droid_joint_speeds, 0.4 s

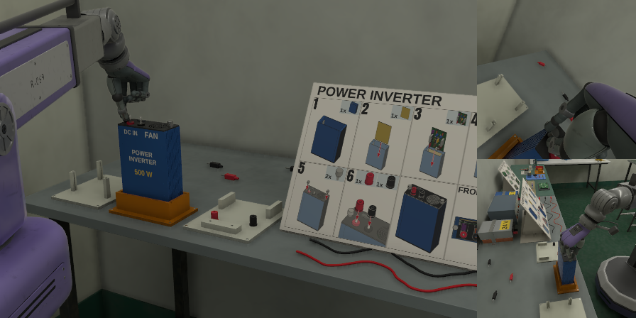R joints -4 94 143 -7 -57 11, 784 47 212, 0 -1 -100, 100 -10 0, 0, tips 10 39 123, 24 54 121, 7 36 82, -8 31 75, -18 31 66. Torso joints 628. Base. Camera -546 -453 535, 94 18 -29, 18 -98 -2

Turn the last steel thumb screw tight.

[0.00, 0.00, 0.000, 0.00, 0.00, 0.00, 1.00, 0.008, -0.005, 0.001, -0.004, 0.002, 0.000, 0.000, 0.000, 0.000, 0.000, 0.000, 0.000, 0.000, 0.000, 0.000, 0.000, 0.000, 0.000, 0.000]
